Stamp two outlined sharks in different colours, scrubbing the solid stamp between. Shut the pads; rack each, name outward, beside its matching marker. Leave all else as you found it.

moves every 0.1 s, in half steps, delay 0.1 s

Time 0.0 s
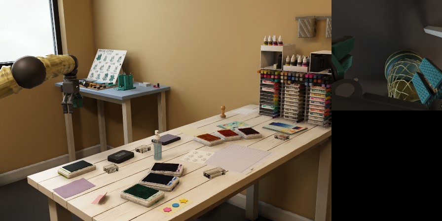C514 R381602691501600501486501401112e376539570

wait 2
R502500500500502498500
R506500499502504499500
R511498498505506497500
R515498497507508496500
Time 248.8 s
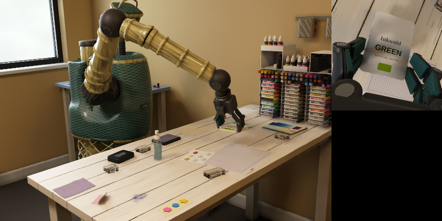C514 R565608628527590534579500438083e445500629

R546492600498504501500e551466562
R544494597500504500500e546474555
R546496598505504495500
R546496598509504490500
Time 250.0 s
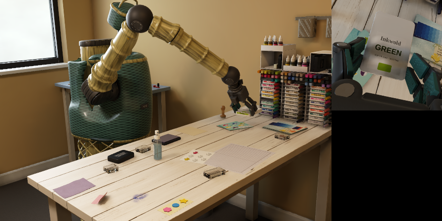C514 R596609695543579544572499431083e472498649

R548506598511504488500
R546504598511504488500
R544506591511504488500
R541504576511502488500
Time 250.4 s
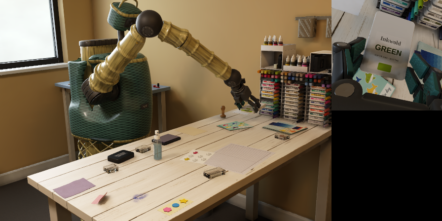C514 R605610714549573548570499429083e480502651

R542502566508502492500
R543500554e539514534
R537500544
R531498532
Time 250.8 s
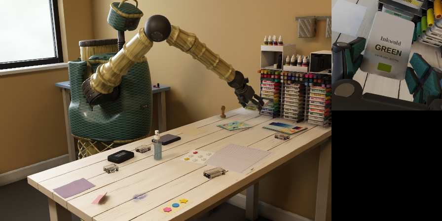C514 R614611728552569551569500428083e491507658

R519498515
hold
R500498500
hold
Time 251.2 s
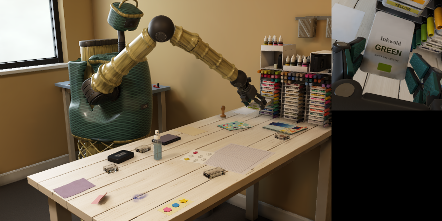C514 R616611730553568550569500428083e492508660

hold
hold
R513500514
R525502525502500499500
R523502524
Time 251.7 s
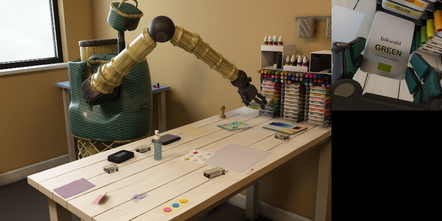C514 R619611733553568551569500428083e495509662

R513502514
R505502505
R503502503498500501500
R505492503491500510500
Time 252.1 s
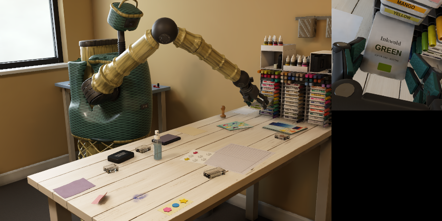C514 R621611735553567551569500428083e496510663

R507480506483500519500
R506478510481500518500
R504484507485500513500
R502492500
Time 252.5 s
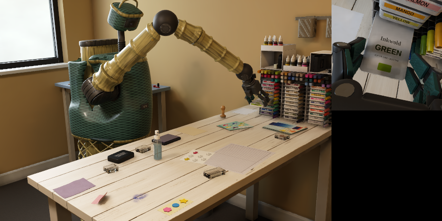C514 R622608736545578543569500428083e498501682

R502496500497500503500
hold
hold
R506498508498500501500
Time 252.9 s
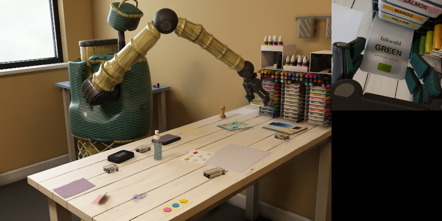C514 R622607736544580542569500428083e498500684

R515496514497500503500
R520494519495500505500
R517496516497500505510
R510498511497500503507
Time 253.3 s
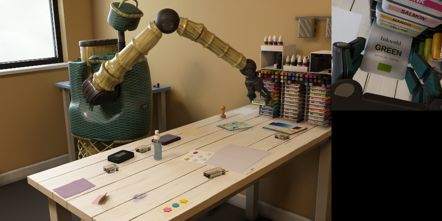C514 R626606740541582540570500428085e501500691

hold
hold
R495498497
R478500480
